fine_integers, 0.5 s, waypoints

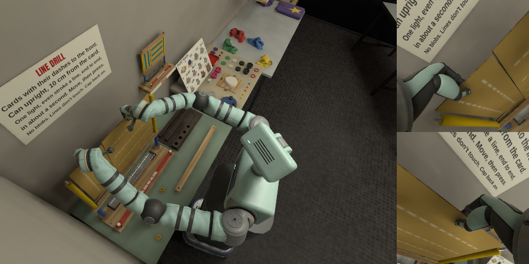R 628 -68 605, 17 -7 -98, 92 -35 18, 0, tips 13 34 104, 18 42 105, 6 45 106. L 672 189 607, 8 -3 -100, -97 23 -8, 0, tips 12 -32 104, 18 -41 105, 2 -42 105. Base. Camera 191 441 1481, 9 -54 -84, -94 -32 10
62820,-6766,60474,24611,16896,1532,0,1297,3383,10410,1792,4204,10534,635,4495,10596,67249,18903,60707,-19173,24287,-1120,0,1195,-3218,10378,1765,-4102,10515,207,-4208,10471,0,0,0

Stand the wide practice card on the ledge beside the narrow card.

62851,-6837,59642,24652,16831,1518,0,2147,6387,8706,1503,2005,9302,381,3627,10105,67195,18792,60286,-20030,23489,-835,0,1544,-6398,8593,1474,-1621,9051,399,-3275,9950,0,17,2
